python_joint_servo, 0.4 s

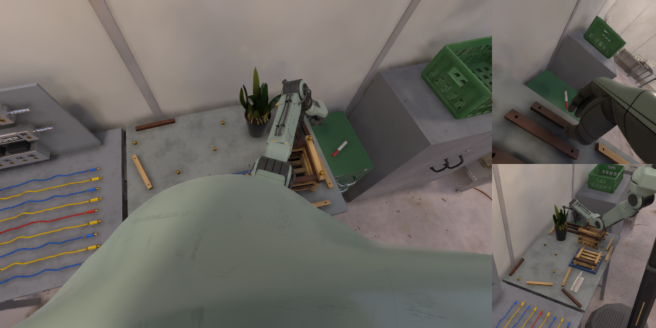R joints 28 34 59 -31 -75 63, 634 -394 60, 0 4 -100, 5 -100 -4, 28, tips 20 33 148, 31 80 149, 8 80 150, -14 48 79. Torso joints 779. Base. Camera 91 -12 878, 43 -8 -90, -19 -98 0
arm.servo_j([0.487, 0.589, 1.025, -0.535, -1.313, 1.096])
arm.gripper.move(0.028)
arm.move_thumb(0.020, 0.033, 0.148)
arm.move_index(0.031, 0.080, 0.149)
arm.move_middle(0.008, 0.080, 0.150)
arm.move_ring(-0.014, 0.048, 0.079)
torso.move(0.779)
base.move(0.000, 0.000, 0.000)

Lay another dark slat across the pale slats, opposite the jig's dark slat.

arm.servo_j([0.486, 0.625, 0.890, -0.544, -1.216, 1.126])
arm.move_middle(0.008, 0.079, 0.150)
